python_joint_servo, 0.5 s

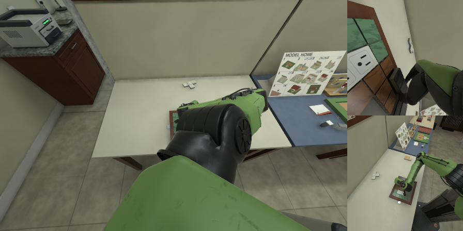R joints -43 58 120 -101 74, 159 -515 45, -56 -38 -74, 55 -83 1, 18, tips 14 23 124, 14 69 126, 6 45 63, -10 43 56. Torso joints 802. Base. Head -59 58. Camera 85 -60 683, 27 -46 -85, -86 -51 0
arm.servo_j([-0.751, 1.008, 2.088, -1.763, 1.291])
arm.gripper.move(0.018)
arm.move_thumb(0.014, 0.023, 0.124)
arm.move_index(0.014, 0.069, 0.126)
arm.move_middle(0.006, 0.045, 0.063)
arm.move_ring(-0.010, 0.043, 0.056)
torso.move(0.802)
base.move(0.000, 0.000, 0.000)
head.move(-1.038, 1.008)

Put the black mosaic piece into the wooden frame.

arm.servo_j([-0.742, 0.992, 2.070, -1.741, 1.275])
arm.gripper.move(0.004)
arm.move_thumb(0.015, 0.052, 0.114)
arm.move_index(0.019, 0.041, 0.115)
arm.move_ring(-0.010, 0.044, 0.056)
